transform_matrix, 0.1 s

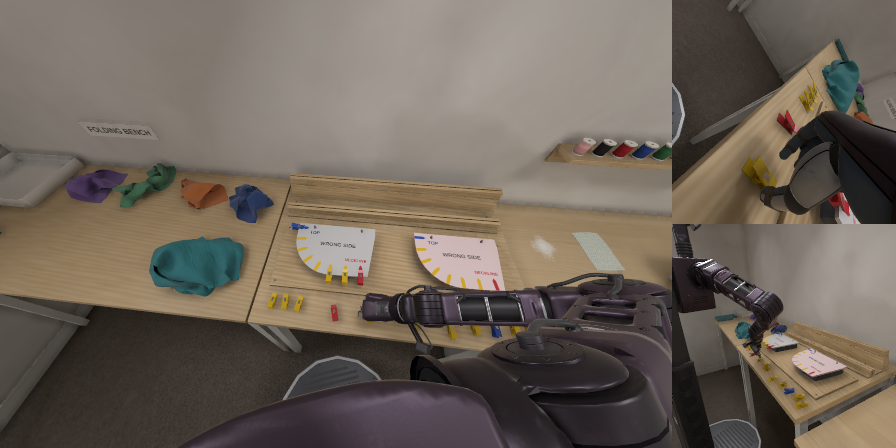R 270 -148 32, 25 -6 -97, 24 97 0, 21, tips 12 16 104, 12 62 105, 5 36 62, -8 34 55, -18 32 50. Base. Head -12 53. Camera 122 -18 673, 58 -12 -80, -21 -98 0
matrix: -0.938 0.243 0.247 0.270 0.235 0.970 -0.062 -0.148 -0.255 0.000 -0.967 0.032; gripper: 0.021; thumb: 0.012 0.016 0.104; index: 0.012 0.062 0.105; middle: 0.005 0.036 0.062; ring: -0.008 0.034 0.055; little: -0.018 0.032 0.050
base: 0.000 0.000 0.000
head: -0.208 0.930

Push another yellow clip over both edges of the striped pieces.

matrix: -0.937 0.248 0.246 0.270 0.240 0.969 -0.063 -0.148 -0.254 0.000 -0.967 0.028; gripper: 0.019; thumb: 0.012 0.019 0.104; index: 0.012 0.060 0.105
head: -0.206 0.930
